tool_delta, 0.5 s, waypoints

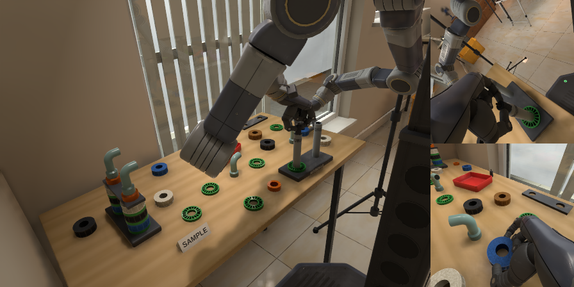R 312 517 1037, -20 80 -57, -94 0 33, 32, tips 15 15 112, 16 78 113, 6 45 62, -10 43 56, -22 42 50. L 219 379 766, 1 100 4, -94 2 -35, 5, tips 18 -32 106, 18 -59 108, 6 -45 63, -10 -43 56, -22 -42 51. Base. Camera 534, -4 46 89, 100 9 0

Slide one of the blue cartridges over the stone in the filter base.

R500500500500500499485t500508499i500492498m500500500r500500500l501499500 L500499496500500500495t500497498i501507497m500501500r500501500l501501501 B500500500
